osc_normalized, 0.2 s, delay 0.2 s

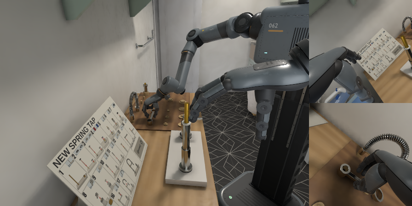R 520 -462 45, 3 -3 -100, 76 -65 4, 23, tips 17 27 124, 25 67 125, 6 67 124, -13 40 67. L 717 188 387, 15 -21 -97, -55 79 -26, 96, tips 17 13 122, 29 -106 123, 6 -107 125, -18 -107 121. Base. Camera 983 374 570, -46 -78 -42, -85 53 -6

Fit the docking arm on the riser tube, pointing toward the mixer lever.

[0.002, -0.001, -0.006, 0.000, 0.000, 0.000, 0.51, 0.000, 0.000, 0.000, 0.000, 0.000, 0.000, 0.000, 0.000, 0.000, 0.000, 0.000, 0.000, 0.000, 0.000, 0.000, 0.000, 0.000, 0.000, -1.00, 0.000, 0.000, 0.000, 0.000, 0.000, 0.000, 0.000, 0.000, 0.000, 0.000, 0.000, 0.000, 0.000, 0.000, 0.000]
